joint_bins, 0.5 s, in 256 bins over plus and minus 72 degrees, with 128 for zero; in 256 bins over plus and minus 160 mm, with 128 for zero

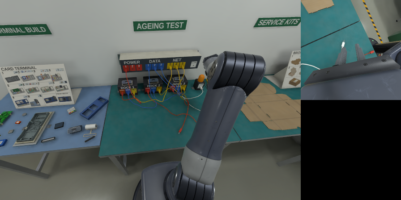R joints 26 38 70 -29 87 78, 430 -299 170, -41 -35 -84, -91 21 36, 29. Torso joints 429. Base. Head -6 47. Camera 20 144 654, 68 -7 -73, -10 -99 0

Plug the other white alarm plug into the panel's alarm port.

138 136 139 139 96 174 68 128 128 128 128 128 128
